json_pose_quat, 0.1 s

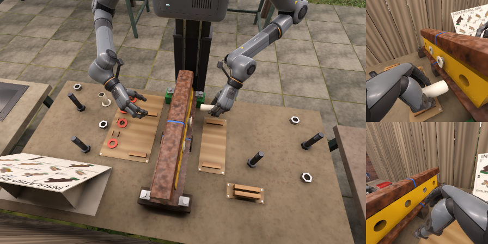R 408 -150 150, -12 72 -69, 95 27 11, 65, tips 17 4 125, 27 86 125, 6 86 125, -13 40 67. L 348 144 108, -1 -41 -91, -100 3 -1, 24, tips 16 -22 124, 25 -64 125, 6 -61 125, -14 -42 56. Base. Camera 840 87 795, -51 -8 -86, -15 99 0
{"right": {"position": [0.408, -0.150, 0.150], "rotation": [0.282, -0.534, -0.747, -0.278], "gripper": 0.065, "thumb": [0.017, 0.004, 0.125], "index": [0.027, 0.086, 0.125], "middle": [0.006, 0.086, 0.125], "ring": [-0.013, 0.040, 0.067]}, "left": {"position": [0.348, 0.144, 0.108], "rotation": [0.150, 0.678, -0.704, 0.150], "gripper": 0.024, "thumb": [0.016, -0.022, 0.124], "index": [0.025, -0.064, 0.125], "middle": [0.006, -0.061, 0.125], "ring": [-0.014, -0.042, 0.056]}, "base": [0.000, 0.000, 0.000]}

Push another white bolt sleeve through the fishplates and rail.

{"right": {"position": [0.390, -0.202, 0.159], "rotation": [0.214, -0.482, -0.817, -0.235], "gripper": 0.060, "thumb": [0.017, 0.008, 0.124], "index": [0.027, 0.081, 0.125], "middle": [0.006, 0.081, 0.125], "ring": [-0.013, 0.039, 0.068]}, "left": {"position": [0.336, 0.123, 0.115], "rotation": [0.160, 0.675, -0.701, 0.162], "gripper": 0.009, "thumb": [0.019, -0.043, 0.119], "index": [0.024, -0.053, 0.122], "middle": [0.006, -0.051, 0.121], "ring": [-0.013, -0.042, 0.057]}}
